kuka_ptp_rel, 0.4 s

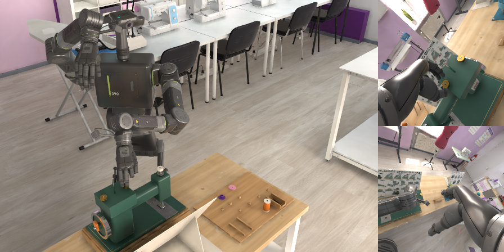R joints 131 2 -79 50 -94 101 -132, 504 8 667, 0 0 -100, 100 0 0, 96, tips 15 -12 123, 21 106 124, 4 106 125, -13 107 122, -28 104 102. L joints 74 14 -53 71 30 -94 54, 639 112 312, 0 0 -100, -96 -28 0, 32, tips 15 -23 125, 24 -70 126, 7 -71 125, -10 -40 66, -21 -39 60. Torso joints 373. Base. Camera 1805 440 1280, -85 -5 -52, -6 100 -1

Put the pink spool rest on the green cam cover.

L: PTP_REL {A1 0.00, A2 -0.07, A3 -0.02, A4 -0.09, A5 -0.03, A6 0.04, A7 0.01}
L: GRIP(45.5)
L: SET_thumb({thumb_x -0.8, thumb_y 19.1, thumb_z 2.0})
L: SET_index({index_x -4.0, index_y -22.1, index_z 2.0})
L: SET_middle({middle_x -2.0, middle_y 21.9, middle_z -20.0})
